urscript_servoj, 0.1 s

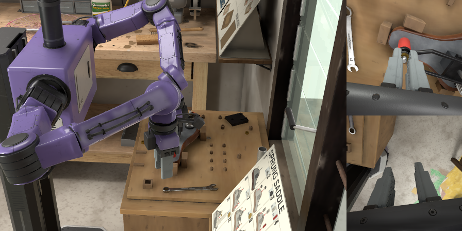R joints 146 80 50 119 63 122 -30, 409 -350 1038, 0 0 -100, 42 -91 0, 34. L joints 114 8 67 99 88 81 -111, 412 -52 924, 0 0 -100, -17 99 0, 12. Torso joints 723. Base. Camera 490 -1301 1793, -5 85 -53, 100 6 1
servoj([2.5411, 1.3888, 0.8676, 2.0768, 1.0963, 2.1267, -0.5169]) # right
rq_move(164) # right
servoj([1.9813, 0.1330, 1.1718, 1.7202, 1.5441, 1.4177, -1.9420]) # left
rq_move(223) # left
set_torso([0.723])
set_base([0.000, 0.000, 0.0000])

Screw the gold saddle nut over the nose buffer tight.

servoj([1.9807, 0.1324, 1.1716, 1.7187, 1.5451, 1.4175, -2.5013]) # left
rq_move(255) # left
set_base([0.000, 0.000, 0.0003])
